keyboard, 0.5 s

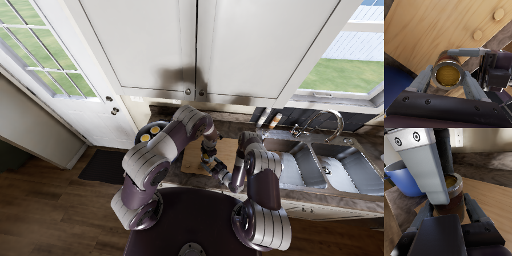R 103 791 356, -59 26 76, 79 0 61, 75. L 96 741 369, 0 100 0, 43 0 -90, 71. Base. Camera 906, 0 78 62, 100 0 0

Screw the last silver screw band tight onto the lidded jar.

R> x25 L> f2 s1 e15 x21
